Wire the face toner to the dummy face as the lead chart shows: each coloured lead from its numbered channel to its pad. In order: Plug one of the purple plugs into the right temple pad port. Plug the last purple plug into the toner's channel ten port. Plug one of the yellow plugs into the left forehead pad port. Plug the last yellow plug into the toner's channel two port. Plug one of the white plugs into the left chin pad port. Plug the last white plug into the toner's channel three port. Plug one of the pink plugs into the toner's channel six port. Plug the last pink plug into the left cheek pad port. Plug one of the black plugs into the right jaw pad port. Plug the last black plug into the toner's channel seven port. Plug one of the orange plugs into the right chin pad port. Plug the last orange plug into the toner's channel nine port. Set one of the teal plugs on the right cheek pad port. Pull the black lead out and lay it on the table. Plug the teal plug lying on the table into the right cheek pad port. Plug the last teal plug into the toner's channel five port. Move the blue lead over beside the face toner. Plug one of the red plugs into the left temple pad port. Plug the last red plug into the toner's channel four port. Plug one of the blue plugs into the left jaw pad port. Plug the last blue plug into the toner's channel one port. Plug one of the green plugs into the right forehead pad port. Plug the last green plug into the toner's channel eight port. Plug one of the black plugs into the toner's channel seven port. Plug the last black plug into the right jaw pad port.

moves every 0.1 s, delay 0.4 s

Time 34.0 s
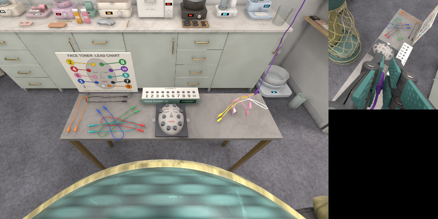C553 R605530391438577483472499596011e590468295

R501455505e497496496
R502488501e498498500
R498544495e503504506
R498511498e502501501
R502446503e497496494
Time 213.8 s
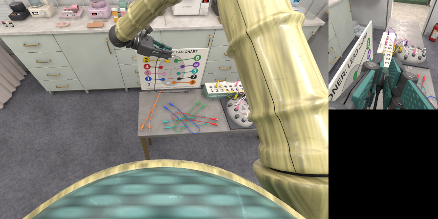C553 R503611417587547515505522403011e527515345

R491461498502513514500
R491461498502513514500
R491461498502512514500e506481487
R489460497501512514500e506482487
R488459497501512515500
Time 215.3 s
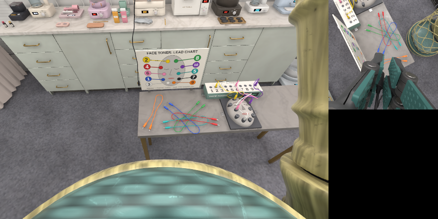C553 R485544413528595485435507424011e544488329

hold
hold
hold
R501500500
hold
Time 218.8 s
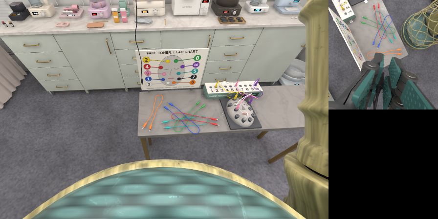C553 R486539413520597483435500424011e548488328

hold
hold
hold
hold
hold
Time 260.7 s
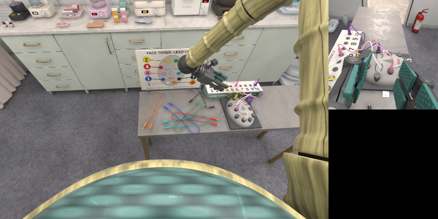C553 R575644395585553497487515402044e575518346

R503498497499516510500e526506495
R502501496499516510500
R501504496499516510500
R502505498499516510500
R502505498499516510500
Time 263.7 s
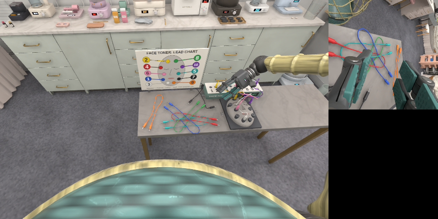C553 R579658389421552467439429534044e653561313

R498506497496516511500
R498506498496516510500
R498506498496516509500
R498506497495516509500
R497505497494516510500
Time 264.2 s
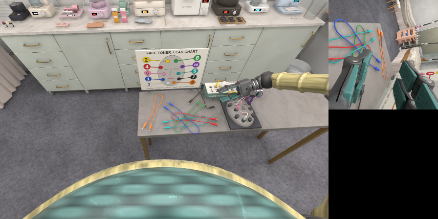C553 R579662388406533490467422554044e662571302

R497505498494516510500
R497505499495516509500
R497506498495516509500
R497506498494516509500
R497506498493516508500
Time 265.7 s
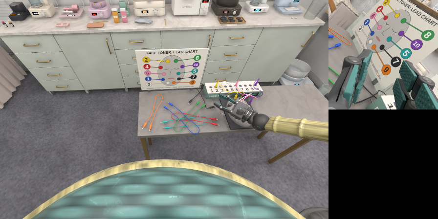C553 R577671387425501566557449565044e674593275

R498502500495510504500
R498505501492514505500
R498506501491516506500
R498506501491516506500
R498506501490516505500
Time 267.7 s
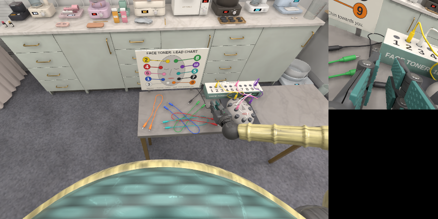C553 R575687390494534594600497507021e667604286

hold
hold
hold
hold
hold
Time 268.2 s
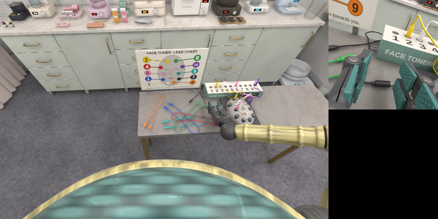C553 R575690392496533594600500504044e666606288

hold
hold
R500487500501499504500
R501474500502498509500
R503471499502496513500
R504473500501494516500
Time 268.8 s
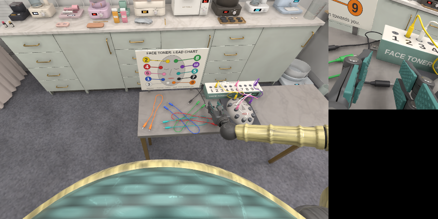C553 R575690392496533594600500504044e666606288

R504476502500493517500
R503480502499492518500e511492475
R503482502496492518500e511492475
R504483502494492517500
R504483503493492515500
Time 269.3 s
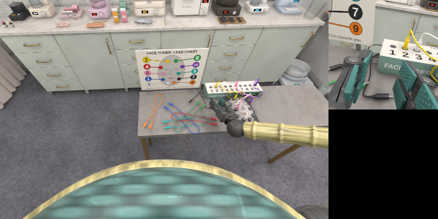C553 R577679392485529595598518510044e671601280

R503484503492492515500
R503482504490492514500
R502482504488492513500
R501482505486493511500
R500482505486494509500
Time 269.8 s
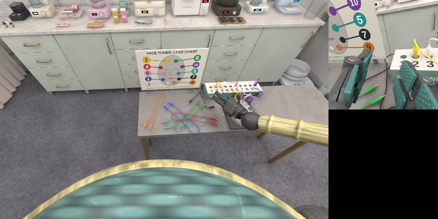C553 R579669393463528589585549520044e675596269

R498486504489495506500
R499492502493497503500
R498494502495499502500
R498494502495499501500
R499494502495499501500
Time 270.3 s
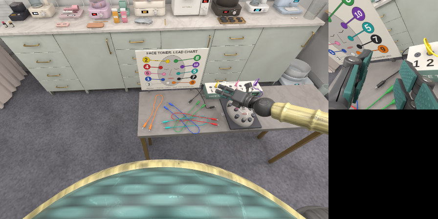C553 R580659396444537574567572515044e677587265

R499495502495499501500
R499495501495499501500
R499494501494499501500
R499494501494499500500
R498493502494500500500
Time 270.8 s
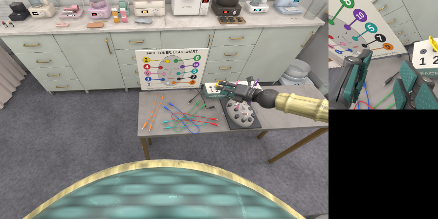C553 R580656397441542569564576509044e677579269

R499493502493500500500
R499493502493500500500e494477511
R499493502493500500500e494478510
R499493502492501499500e492471512
R497491503491501498500e488464517
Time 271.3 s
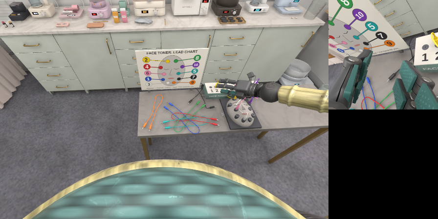C553 R579653397439547564563578502044e675570273

R495491503490501498500e485462519
R496491503490502498500e485464517
R498497502490503497500e484467517
R497502502491503496500
R496506503491502496500e481474522
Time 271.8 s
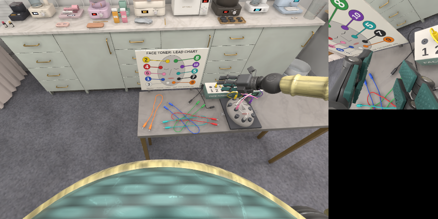C553 R579649399440557556563577489044e670552282

R496507503490502495500e480477522
R497510502488505494500
R497512502486507492500
R496513502486508490500e448454541
R497513501486509489500e444457539
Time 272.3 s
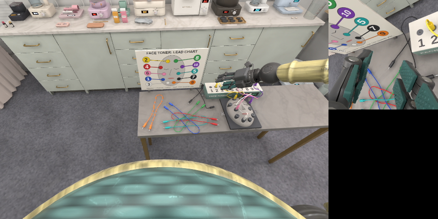C553 R578649400446570547566570473044e661537292

R498513500487510488500e438460538
R498512500489510488500e435465537
R497512500490510487500e433470535
R497511500491511486500e430475533
R497511499492512486500e428481531
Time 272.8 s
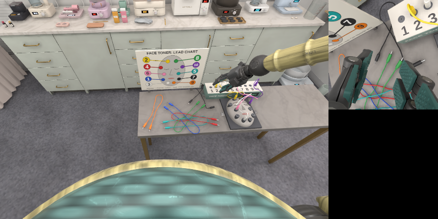C553 R577655401462585535569552450044e641519308

R497511498493512485500e428486528
R497512498495512485500e426491526
R497511499497512485500e424495524
R497511498499512484500e424499521
R496511497500511484500e427505518
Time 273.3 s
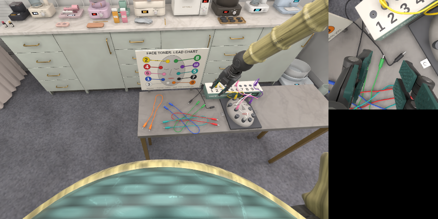C553 R576661401489597523566525429044e606505327

R496511497501511484500e428510515
R497511498502512484500
R496512497503512485500e427519511
R495512497505511485500e431523508
R496514496506510484500e429529506
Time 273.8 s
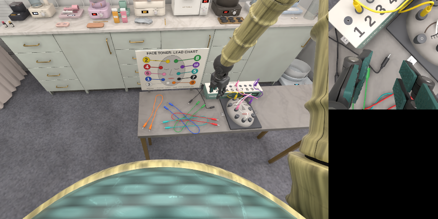C553 R575667400521596517551504414044e568503339

R496516496506510484500e436535506
R496518496507510485500e454536507
R496522497508509485500e470537509
R497525497507505485500e478541511
R496526498504501485500e482542511
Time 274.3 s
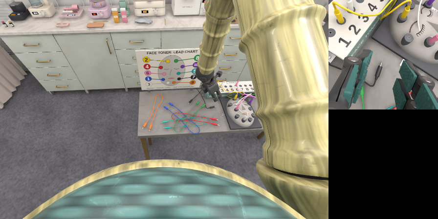C553 R574674399553583516530499405044e524518346

R496518498502497485500e487534508
R496509499500494487500e492524505
R500508500499495491500e506516507
R505511500500497496500e518514510
R505509501500499499500e515508507
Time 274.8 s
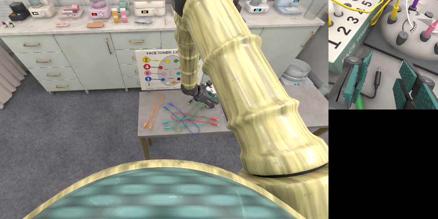C553 R572684399574565518520503402044e514534350

hold
hold
R500499499
hold
hold
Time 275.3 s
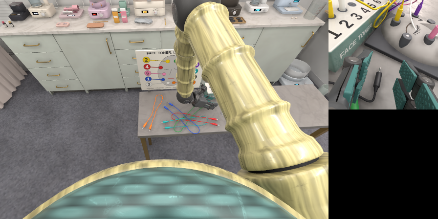C553 R573690399581555522527500404044e517543353

R501501500
R501500499
R501500499
R500500500
hold
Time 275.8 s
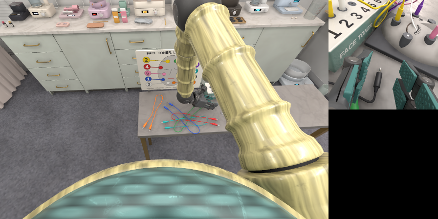C553 R573690399581555522527500404044e518543354

hold
R503507501500500500482e513506505
R506513503e525510509
R507514503e525512509
R504511502e519510507
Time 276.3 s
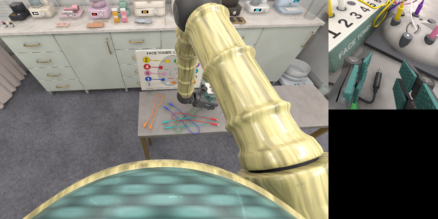C553 R573690399581555522527500404044e518543354

R501506500e516507505
R499502499e513503503
Re506500501
R501500500
R501500500
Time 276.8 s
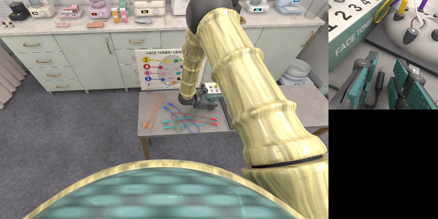C553 R576696400581555522527500404026e529548357

R500499499500500500485
hold
R499500500
hold
R499501500500500500497
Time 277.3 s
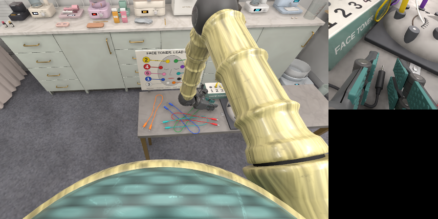C553 R576696400581555522527500404026e531548358

R500504500
R500508500
R500508500500500500500
R500506500500500500494
R500506500500500501494
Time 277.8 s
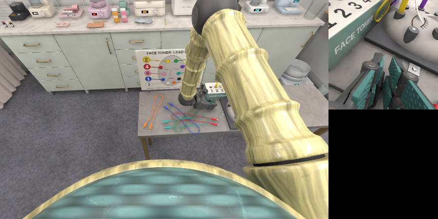C553 R576696400581555522527500404011e531549358

R500506500499500501494
hold
hold
R497493499
R494478499
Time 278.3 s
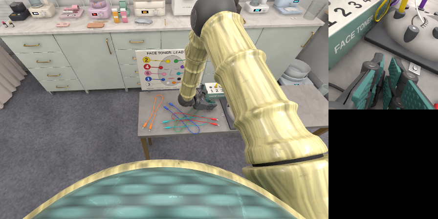C553 R576697400581554523527500404011e531549359

R491460500
R488450499500499501500
R486447500500497501500
R485447502499496502500
R484447503499495502500e499450477
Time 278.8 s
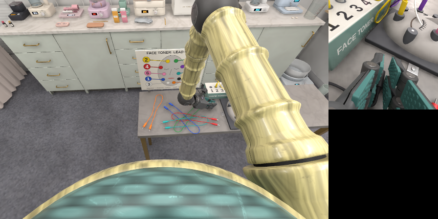C553 R574693399581555522527500404011e531545356

R484447503499494503500e501451475
R485447503498494503500e505452473
R485447503498493503500
R485448504498492503500
R485448504498493503500
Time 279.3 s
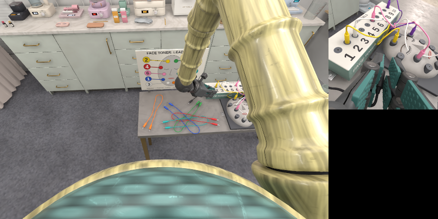C553 R565662400577558528535500406011e530512344

R486447503499493503500
R487447502498493503500
R488446502498493504500
R488447503498493504500e522466464
R489447503498492503500
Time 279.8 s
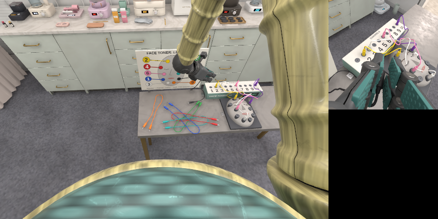C553 R558636402569563535546499411011e535492331

R489446503498492503500
R489446502498493503500
R490447502497493503500
R489447503497493503500
R489447503498493502500
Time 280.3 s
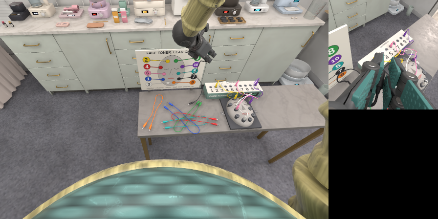C553 R551606403560568543558500419011e546473311

R488447503498493502500
R488447502497493502500
R488447502498494502500
R489448503499496502500
R491452502499497501500
